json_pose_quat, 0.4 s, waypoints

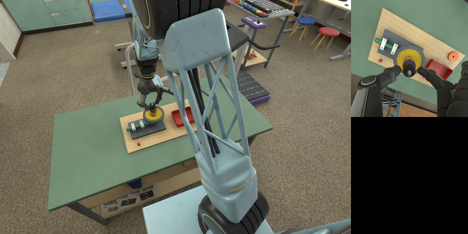R 644 76 985, 1 0 -100, 43 -90 0, 41, tips 0 -34 176, 30 125 157, 0 31 178, -30 125 157. Base. Head -20 50. Camera 13 177 1629, 60 -22 -77, -34 -94 0
{"arm": {"position": [0.644, 0.076, 0.985], "rotation": [0.001, -0.976, -0.220, -0.004], "gripper": 0.041, "thumb": [0.000, -0.034, 0.176], "index": [0.030, 0.125, 0.157], "middle": [0.000, 0.031, 0.178], "ring": [-0.030, 0.125, 0.157]}, "base": [0.000, 0.000, 0.000], "head": [-0.349, 0.874]}

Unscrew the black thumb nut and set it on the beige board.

{"arm": {"rotation": [0.000, -0.986, 0.166, -0.003], "gripper": 0.042, "middle": [0.000, 0.032, 0.178], "ring": [-0.030, 0.124, 0.158]}}
